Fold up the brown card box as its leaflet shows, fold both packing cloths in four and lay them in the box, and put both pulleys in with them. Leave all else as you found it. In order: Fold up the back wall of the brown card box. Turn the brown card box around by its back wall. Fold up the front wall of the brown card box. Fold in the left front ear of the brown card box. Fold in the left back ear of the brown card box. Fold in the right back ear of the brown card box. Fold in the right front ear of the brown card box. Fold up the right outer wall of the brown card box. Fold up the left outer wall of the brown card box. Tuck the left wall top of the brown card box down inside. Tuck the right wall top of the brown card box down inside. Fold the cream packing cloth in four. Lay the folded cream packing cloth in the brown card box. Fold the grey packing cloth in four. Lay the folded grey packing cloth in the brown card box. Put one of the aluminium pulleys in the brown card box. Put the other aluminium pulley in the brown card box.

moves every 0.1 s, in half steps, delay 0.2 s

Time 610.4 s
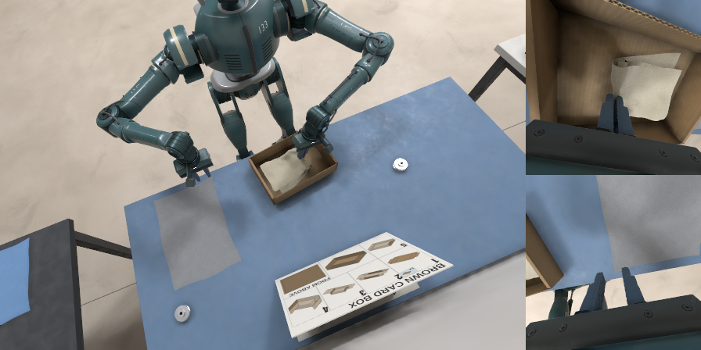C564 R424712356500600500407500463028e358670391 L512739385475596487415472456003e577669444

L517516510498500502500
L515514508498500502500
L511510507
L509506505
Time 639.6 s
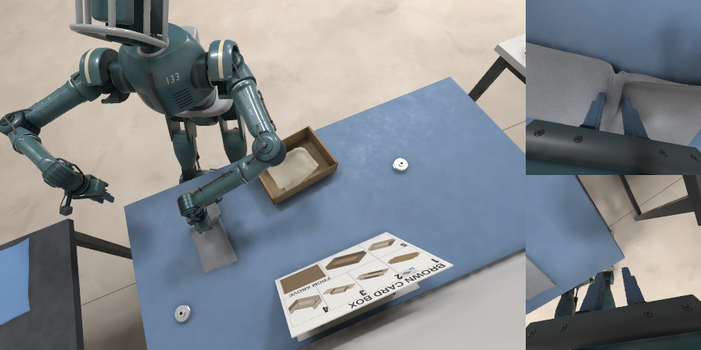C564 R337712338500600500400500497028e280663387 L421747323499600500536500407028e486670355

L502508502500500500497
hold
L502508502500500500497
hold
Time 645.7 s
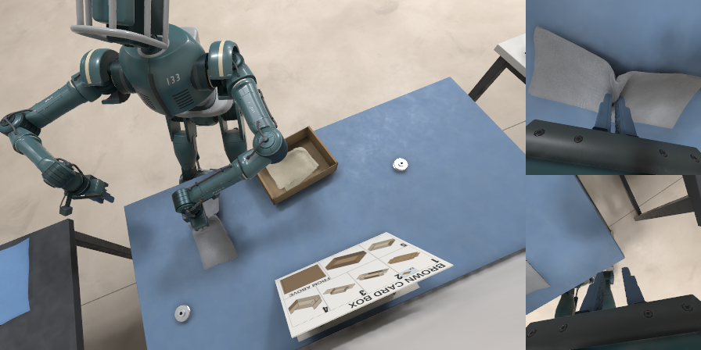C564 R337712338500600500400500497028e280664387 L421735323500600500536500407008e487663355

L500458500
L500460500
L500460500
L500460500
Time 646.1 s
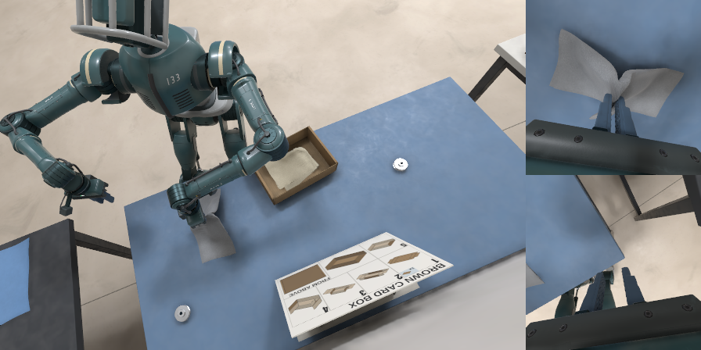C564 R337712338500600500400500497028e280664387 L421726323500600500536500407008e488660355

L500460500
L500458500e500474502
L500458500
L500460502
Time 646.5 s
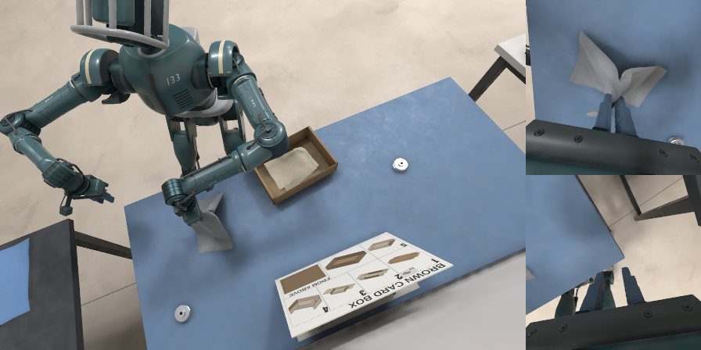C564 R337712338500600500400500497028e280663387 L421717323500600500536500407008e489656356

L500462502
L500460500
L500462500
L500464500
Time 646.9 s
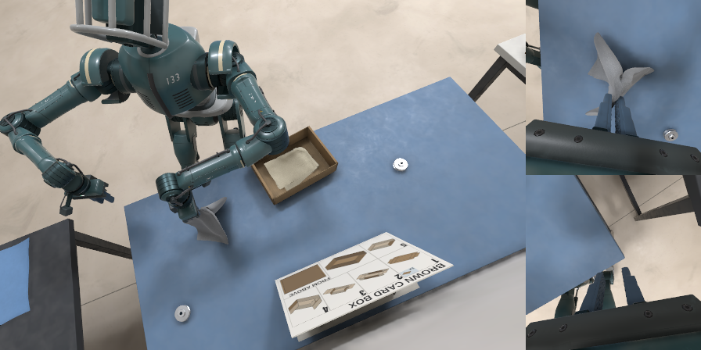C564 R337712338500600500400500497028e280663387 L421708323500600500536500407008e489652356

L500462500502506500500
L500458500502512500500
L500462502500520500500
L501470504500526498500
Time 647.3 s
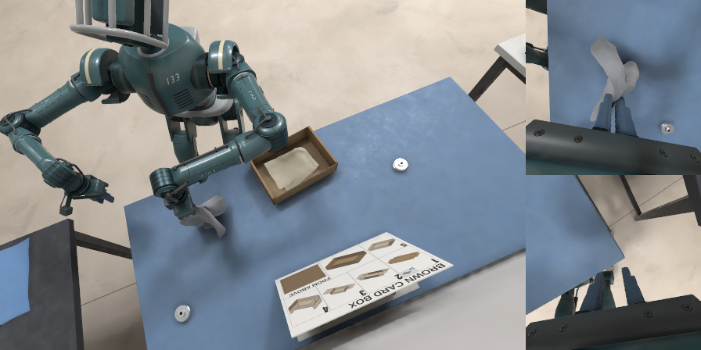C564 R337712338500600500400500497028e280663387 L421700323500600500531501405008e488648357

L501474506500528500500e501484504
L501476506500528500500
L503476508500530500500
L503476508500530500500
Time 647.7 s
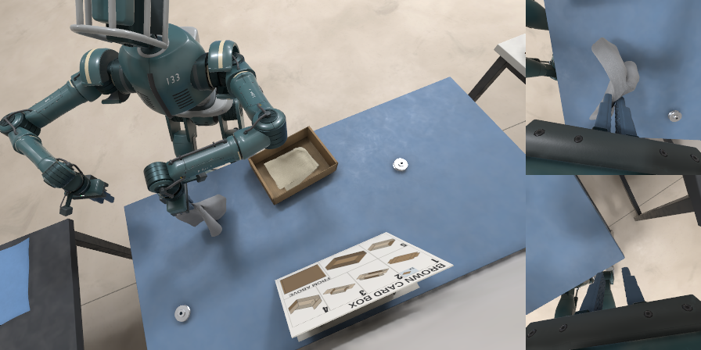C564 R337712338500600500400500497028e280664387 L421695324500600500514500401008e488645357

L501476506500530500500
L501476506500530500500
L501478508500528500500
L503478508500528500500
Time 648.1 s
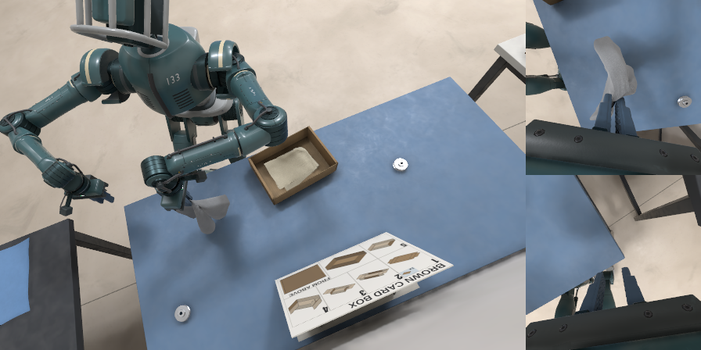C564 R337712338500600500400500497028e280663387 L422690326500600500491500400008e489644358

L503480510500530500500
L502484512500530500500
L504488514500528500500e507492505
L504488514500530500500e507492505
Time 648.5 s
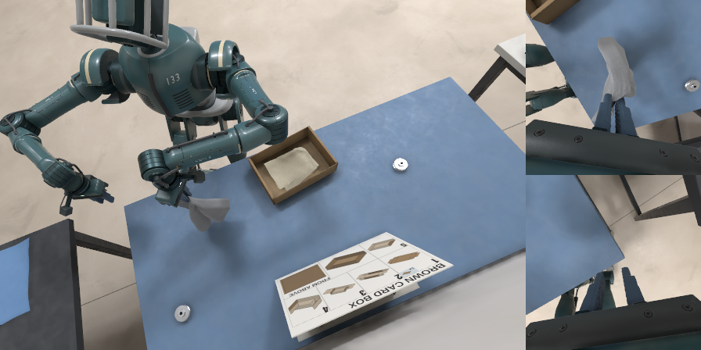C564 R337712338500600500400500497028e280663387 L422686328500600500471500404008e489643358

L504488512500530500500e507494505
L504488512500528500500
L504488514500528500500
L502488516500530500500
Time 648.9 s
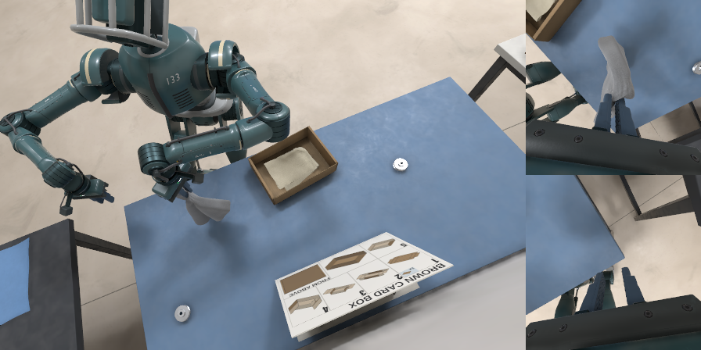C564 R337712338500600500400500497028e280664387 L423683331500600500449500414008e491642359

L504488514500530500500
L504488512500528500500
L503494508500516500500
L501498504500506500500
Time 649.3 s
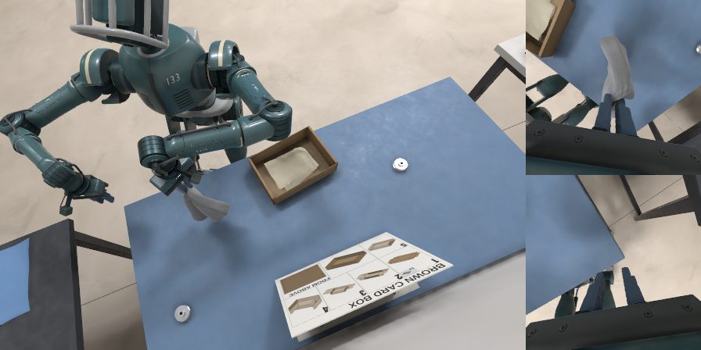C564 R337712338500600500400500497028e280663387 L424681333500600500432500426008e492642360

hold
hold
hold
hold
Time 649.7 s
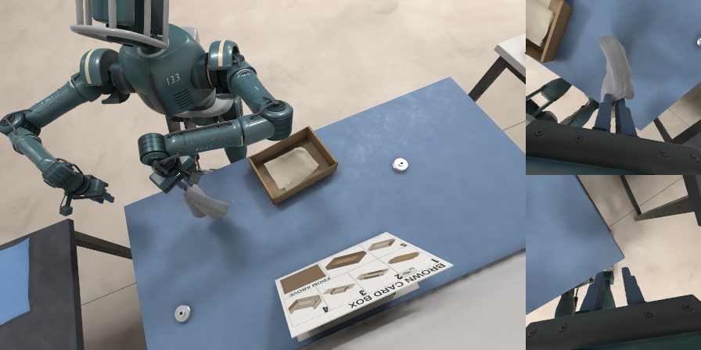C564 R337712338500600500400500497028e280663387 L424681334500600500432500427008e492642360

hold
hold
hold
hold
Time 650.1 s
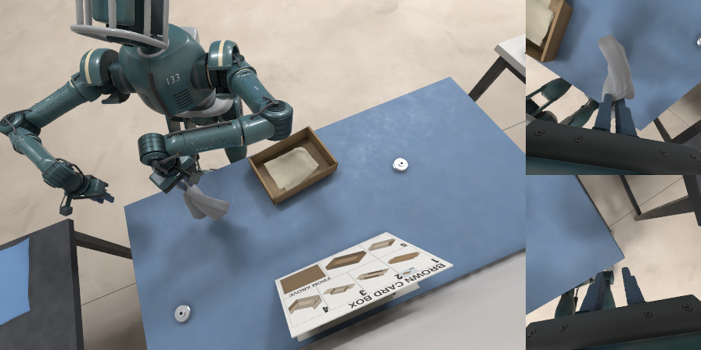C564 R337712338500600500400500497028e280663387 L424681334500600500432500427008e492642360

hold
hold
hold
hold
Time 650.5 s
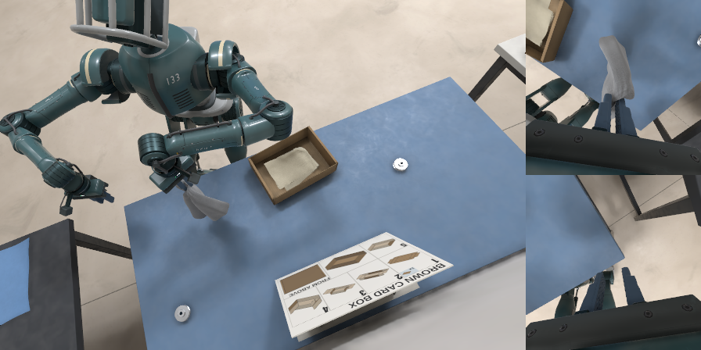C564 R337712338500600500400500497028e280663387 L424681334500600500432500427008e492642360

hold
hold
hold
L501500492500496500500
L504500483498490500500
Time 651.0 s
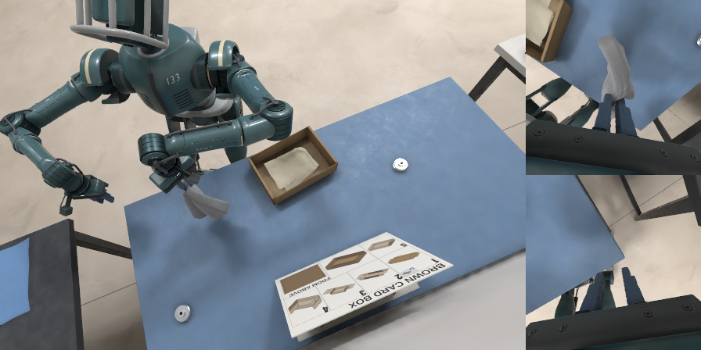C564 R337712338500600500400500497028e280663387 L424681334500600500432500427008e492642360

L505502475498484500500
L506502467498478500500
L508502458498474500500
L510502454496472499500
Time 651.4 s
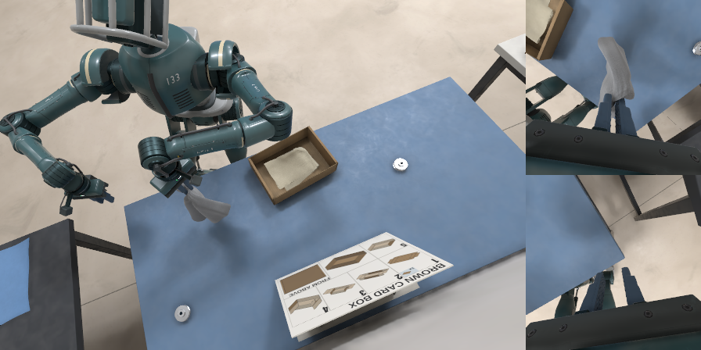C564 R337712338500600500400500497028e280663387 L425681329500600499440499420008e491642360

L510502452496470499500e492490499
L510502452496468501500e490492497
L510502452496468501500
L512504454496470501500
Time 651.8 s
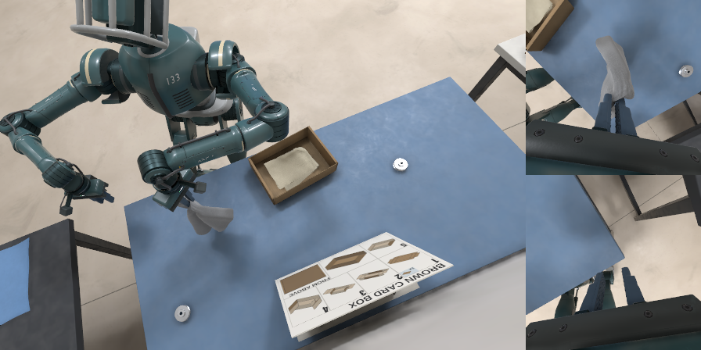C564 R337712338500600500400500497028e280663387 L427681319501600497459497409008e489641359

L512506454496470501500
L514506454496470501500
L514506454496470499500
L514504456496470499500
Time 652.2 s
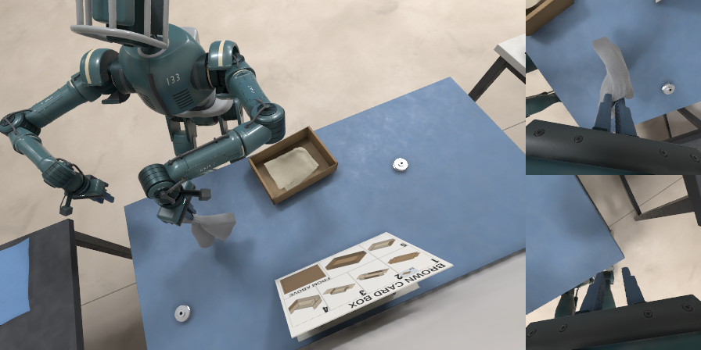C564 R337712338500600500400500497028e280664387 L430683309501600494480495402008e487642358

L514504456496470501500
L518506453494470501500
L518506453494476501500
L518506455496480501500
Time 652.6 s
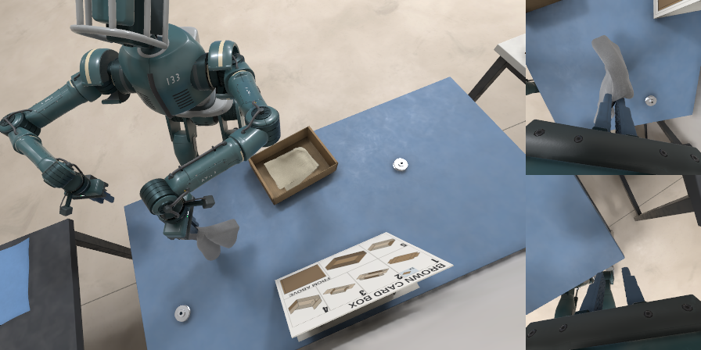C564 R337712338500600500400500497028e280664387 L433684298503600491505491400008e483642356

L518508455496482501500e483498494
L518510453494482501500
L518508453494482499500
L518510455494482499500
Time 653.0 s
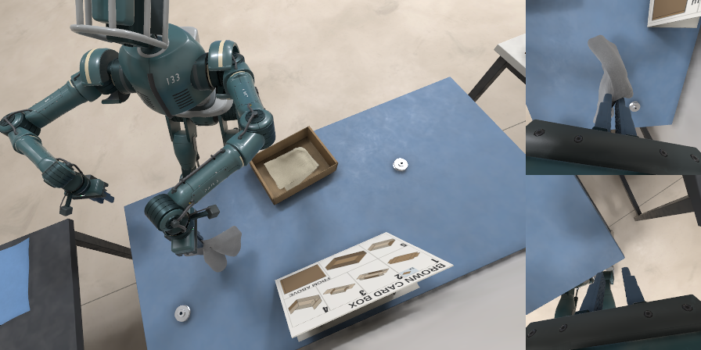C564 R337712338500600500400500497028e280663387 L437685290504599489516489402008e480643355

L518512453494482501500
L518512455494484501500
L517510459494484501500
L513510464496486501500
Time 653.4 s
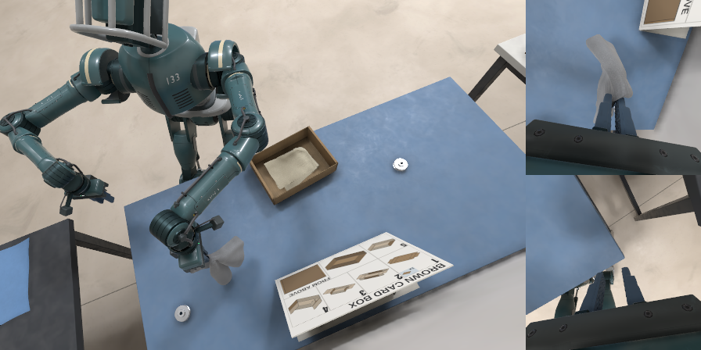C564 R337712338500600500400500497028e280663387 L441688279506599486530485406008e474645353

L512508472496490501500
L507504481496492501500
L505502489
hold
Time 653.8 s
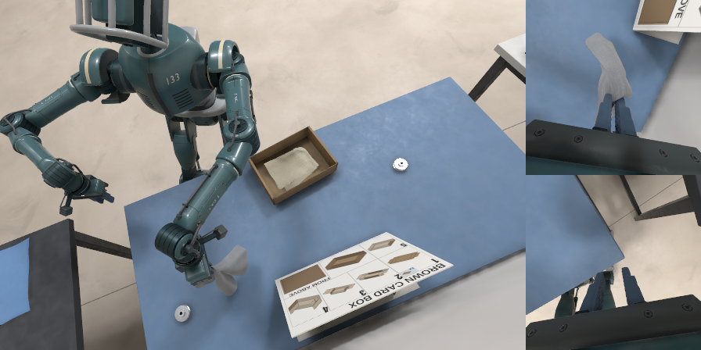C564 R337712338500600500400500497028e280663387 L443689274506598484537483409008e470646351

L500500500
hold
hold
hold
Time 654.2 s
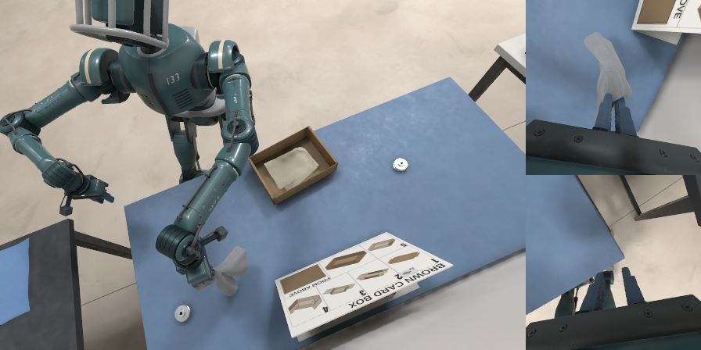C564 R337712338500600500400500497028e280663387 L443689274506598483537482409008e469646351

hold
hold
hold
hold
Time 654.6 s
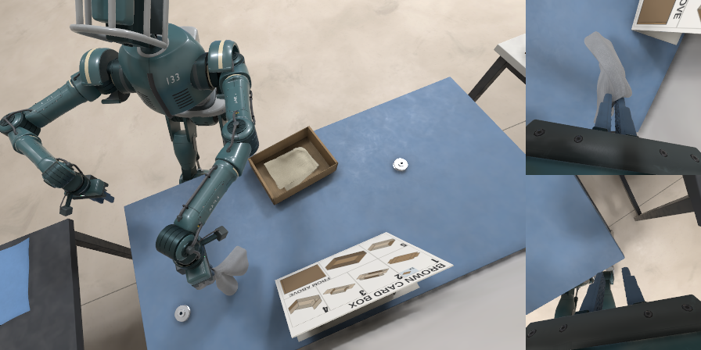C564 R337712338500600500400500497028e280663387 L443689274506598483537482409008e469646351

hold
hold
hold
hold
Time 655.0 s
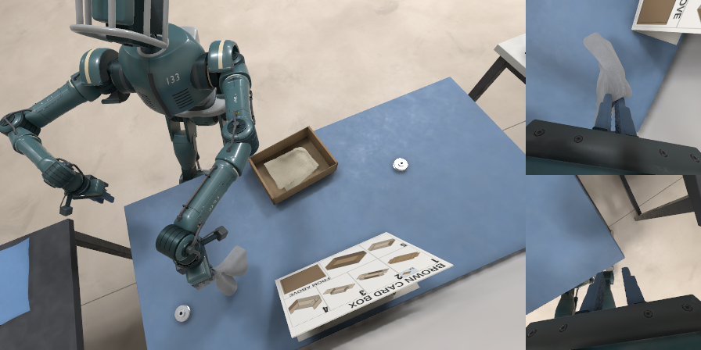C564 R337712338500600500400500497028e280663387 L443689274506598483537482409008e469646351

hold
hold
hold
hold
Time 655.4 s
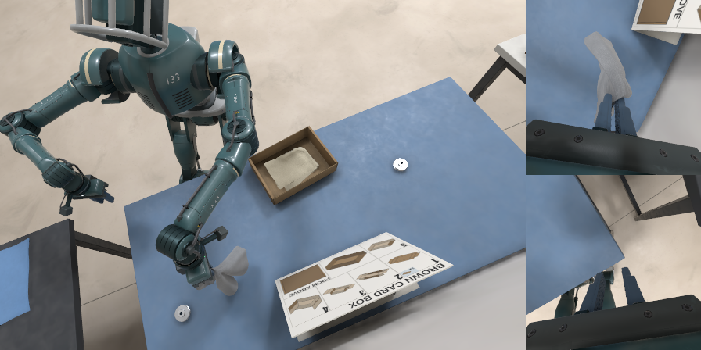C564 R337712338500600500400500497028e280663387 L443689274506598483537482409008e469646351

hold
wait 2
L498504502
L498508502
L499514504
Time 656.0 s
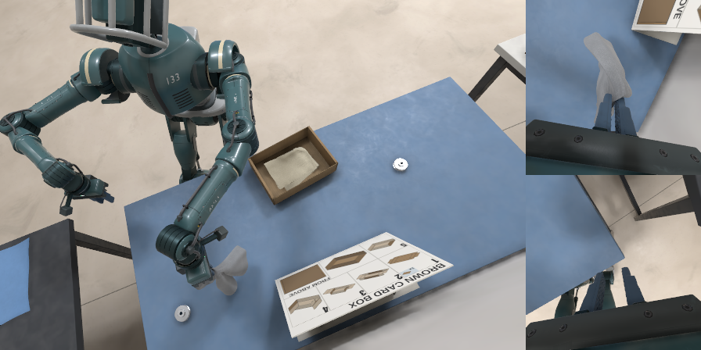C564 R337712338500600500400500497028e280663387 L443690274506598483537482409008e469646351

L497518506
L495522511500500498500
L496526513
L496530515498500498500
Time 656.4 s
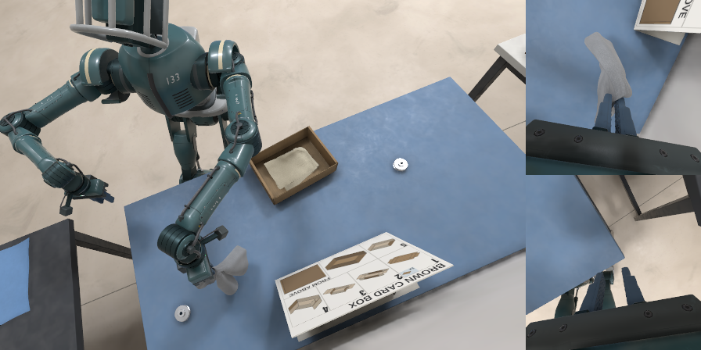C564 R337712338500600500400500497028e280663387 L443693276507598483537482409008e472648351

L494532515e523506505
L492534517498500500500
L491532519498500500500
L493532521498500498500
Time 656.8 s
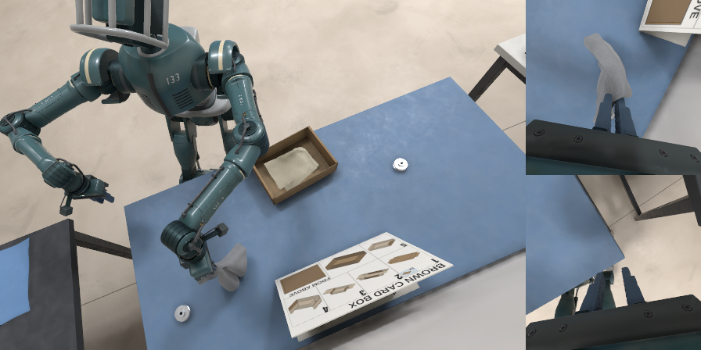C564 R337712338500600500400500497028e280663387 L441700279508598482537480409008e477650352

L493530521498500498500
L491530521498500500500
L491530521498500500500
L491530523498500498500
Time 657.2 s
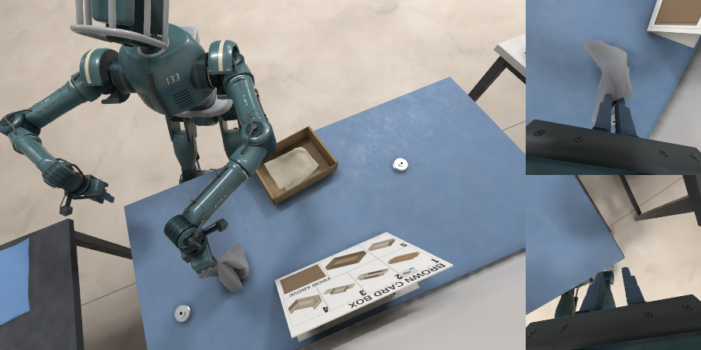C564 R337712338500600500400500497028e280663387 L440706283508598480537478410008e481652353

L491528523498500498500
L491528523496500499500
L491530523
L491528523498500498500
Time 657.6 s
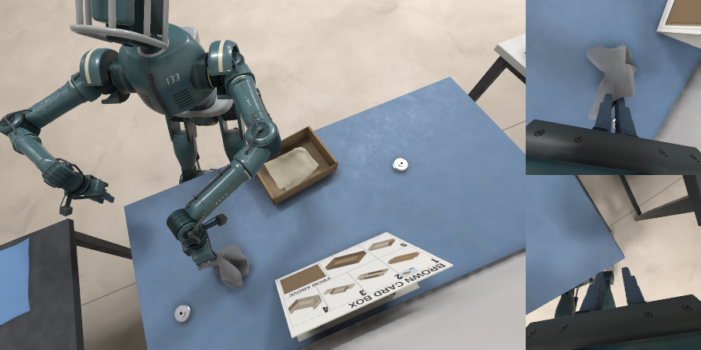C564 R337712338500600500400500497028e280663387 L438712288509597478537476410008e485655354

L491528523498500498500
L491528523496500499500e508504503
L489528526496500499500e508504503
L489526524496500499500e506502503
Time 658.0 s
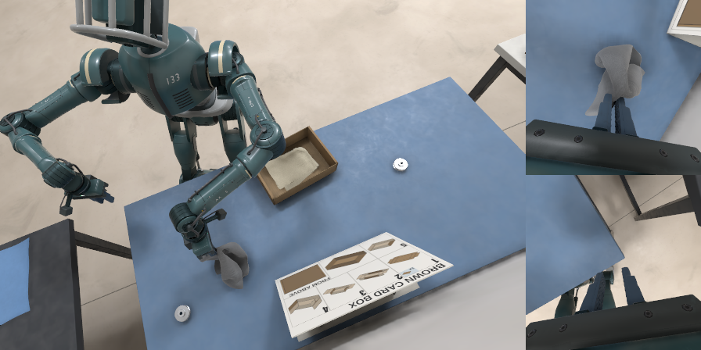C564 R337712338500600500400500497028e280663387 L436719293510596475536473411008e487656355

Re500494500 L489526526496500499500e504504501
L491526525496500499500e508510503
L491524525496500499500
L489528526496500499500
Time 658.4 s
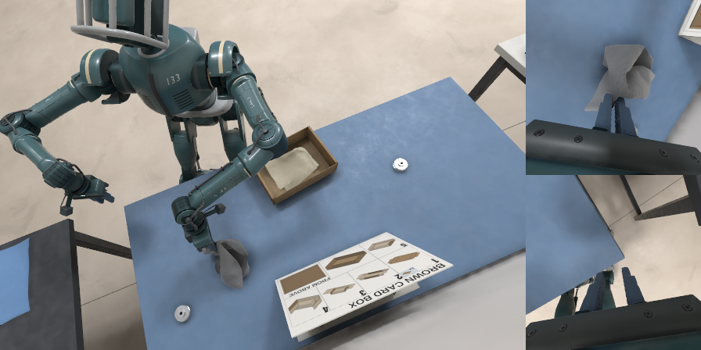C564 R337712338500600500400500497028e280662387 L433725299511595472536469412008e488657355

L489528524
L489526526498500498500
L490524528495500497500
L490524528
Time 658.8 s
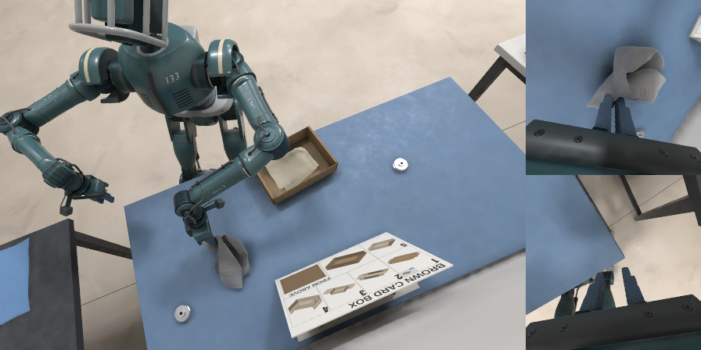C564 R337712338500600500400500497028e280662387 L431730304512595470536467413008e488660355

L489526526496502499500
L489526526496500499500
L490524528496500499500
L488522528496500499500
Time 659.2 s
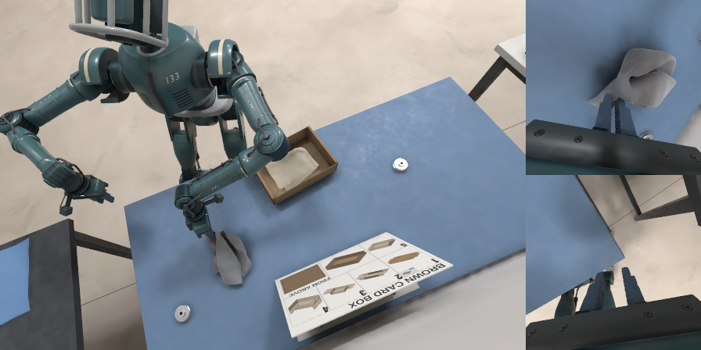C564 R337712338500600500400500497028e280662387 L429735309514593466535464414008e488663355

L490520528495500497500
L488520530495500497500e489506495
L486516532496500499500e489502495
L486514532
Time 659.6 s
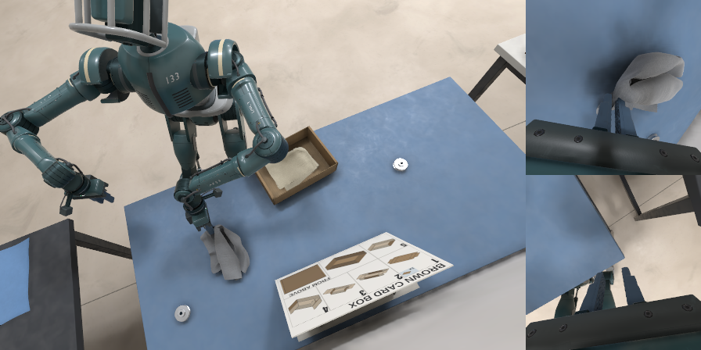C564 R337712338500600500400500497028e280662387 L427739315515592463534460415008e487665355

L486512532498500500500
L488512532
L490508530
L491506523500500498500
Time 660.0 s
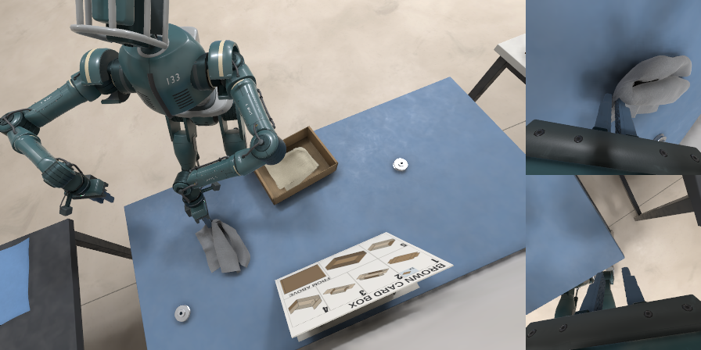C564 R337712338500600500400500497028e280662387 L424742323515591461535458416008e485666354

L493504519
L494502515
L495502511
L497502506
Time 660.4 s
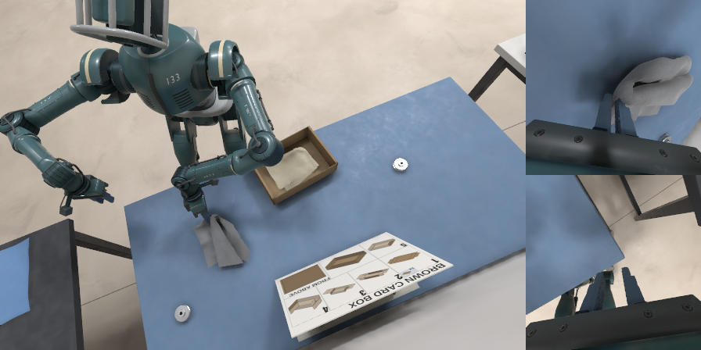C564 R337712338500600500400500497028e280663387 L422743326516591461534458416008e483667354

hold
hold
hold
L500500500500500500537
hold
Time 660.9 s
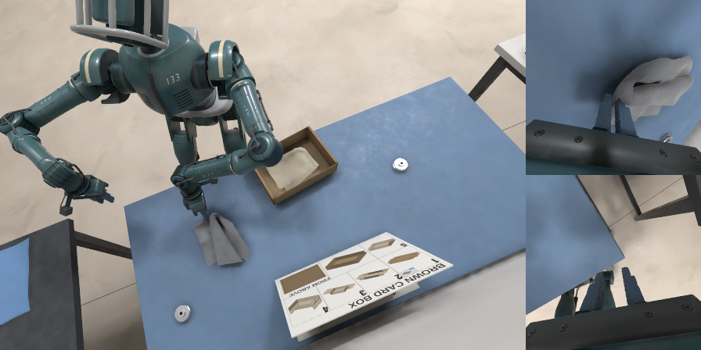C564 R337712338500600500400500497028e280663387 L422743327516591461534458416008e483667354

hold
hold
hold
hold
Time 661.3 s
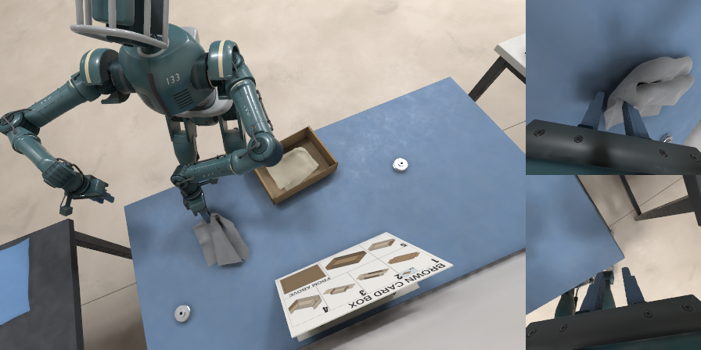C564 R337712338500600500400500497028e280663387 L422743327516591461534458416040e483667354

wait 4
L500498502
L497494508
L496486513
L494476513
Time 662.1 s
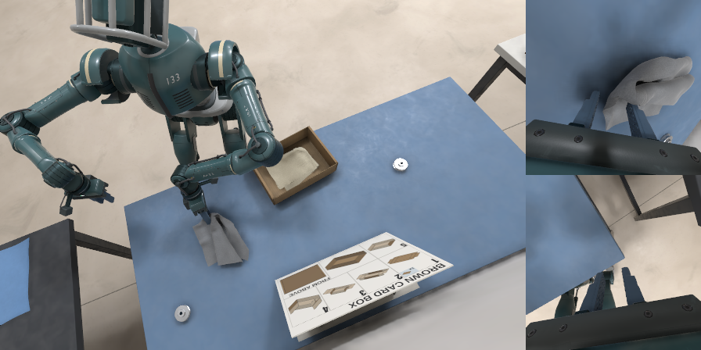C564 R337712338500600500400500497028e280663387 L421742328516591461534458416045e483667354

L495466511
L497460508
L498456502504500501500
Re500502500 L499458494509500505500e511472505
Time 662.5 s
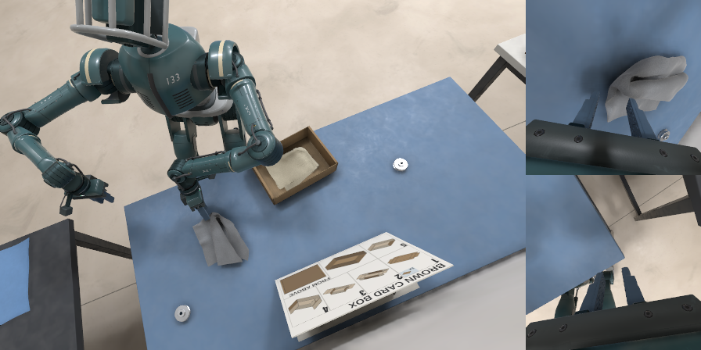C564 R337712338500600500400500497028e280663387 L421735330516591461534458416045e483664354

L500460484513500506500
L499464478513500506500
L498468472513500504500
L500472468513500504500
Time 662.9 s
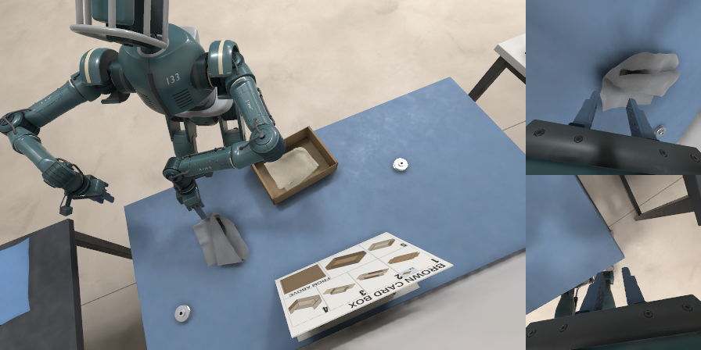C564 R337712338500600500400500497028e280663387 L420728328513594468536466413045e486659354

L499478464513500506500
L499488460513500506500
L501496460515500506500
L498500458513502504500
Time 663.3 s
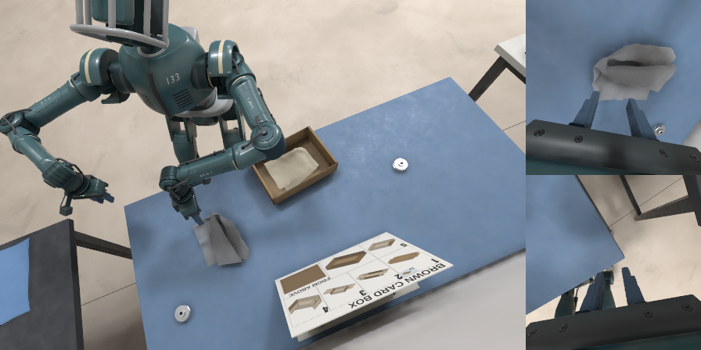C564 R337712338500600500400500497028e280663387 L420723320509597478537476410045e486658355

L500502456511500505500
L498504458511500505500
L498506458511500505500
L498508458511500505500
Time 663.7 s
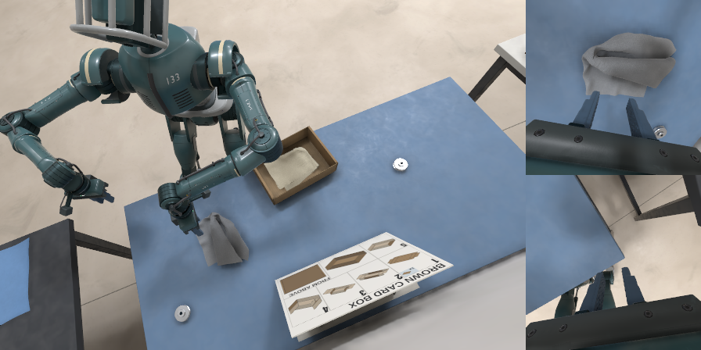C564 R337712338500600500400500497028e280663387 L420723311506599487537486408045e483660353

L498510458511500505500
L498512458509500505500e470504490
L499512460509500505500e469506492
L499510464506500503500
